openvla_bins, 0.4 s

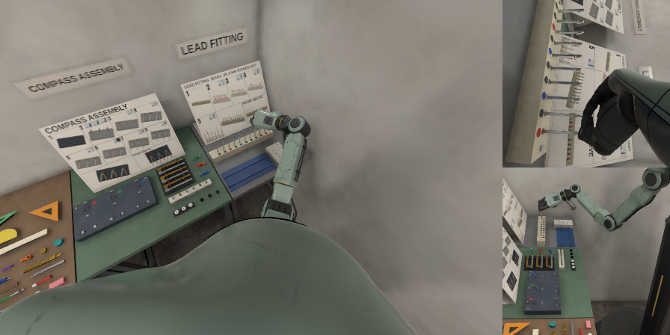R 45 -231 899, -7 -33 94, -97 -18 -13, 0, tips 22 49 128, 25 62 130, 8 53 82, -13 50 72. Base. Head 14 56. Camera 1531, 0 -56 -83

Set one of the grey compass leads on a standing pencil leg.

129 130 124 182 123 135 0 128 129 128 129 127 128 128 128 127 128 128 127 128 128 128 128 128
